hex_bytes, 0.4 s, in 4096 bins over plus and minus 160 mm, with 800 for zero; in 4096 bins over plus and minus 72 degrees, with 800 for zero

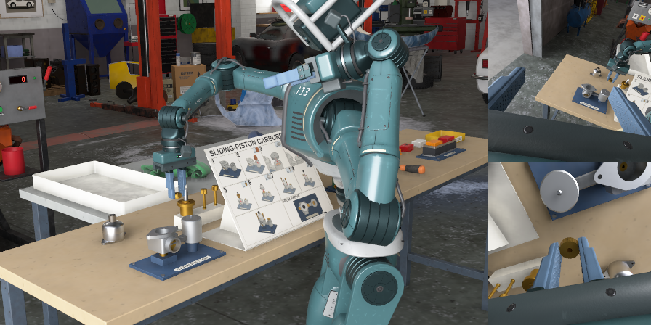R -195 500 1698, 1 100 1, -75 1 -66, 24. L 73 147 1244, -86 29 42, 46 6 89, 110. Base. Camera 659, -1 24 97, 100 2 0

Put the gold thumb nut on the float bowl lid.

A9D7FF8B88098026EDD78800800800800800800000800800800
